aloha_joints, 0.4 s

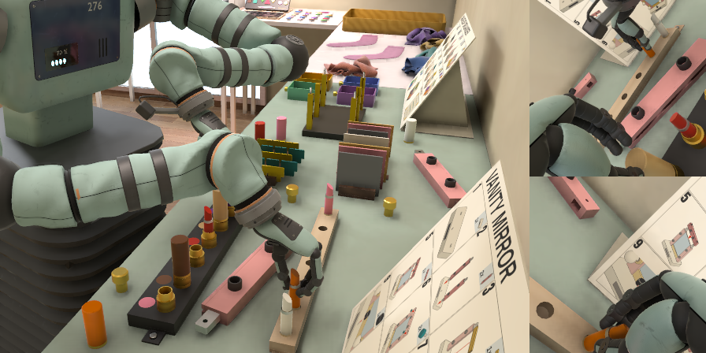R joints 59 30 -49 84 53 -81 70, 605 -82 56, 0 0 -100, 98 18 0, 8, tips 13 27 105, 20 47 105, 5 48 105. L joints 69 32 -71 129 84 -138 153, 390 27 117, 0 0 -100, -100 -5 0, 21, tips 13 -22 105, 20 -56 106, 6 -57 106. Torso joints 221. Base. Camera 889 -613 513, -48 76 -43, 84 54 1
[1.210, 0.566, -1.247, 2.246, 1.458, -2.412, 2.672, 0.26, 0.013, -0.022, 0.105, 0.020, -0.056, 0.106, 0.006, -0.057, 0.106, 1.022, 0.529, -0.851, 1.459, 0.930, -1.421, 1.215, 0.09, 0.013, 0.027, 0.105, 0.020, 0.047, 0.105, 0.005, 0.048, 0.105, 0.221, 0.000, 0.000, 0.000]

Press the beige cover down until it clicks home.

[1.204, 0.566, -1.249, 2.244, 1.447, -2.407, 2.666, 0.07, 0.013, -0.031, 0.105, 0.020, -0.048, 0.106, 0.006, -0.047, 0.106, 1.022, 0.530, -0.851, 1.459, 0.930, -1.421, 1.215, 0.00, 0.013, 0.038, 0.101, 0.019, 0.042, 0.103, 0.005, 0.043, 0.103, 0.221, 0.000, 0.000, 0.000]
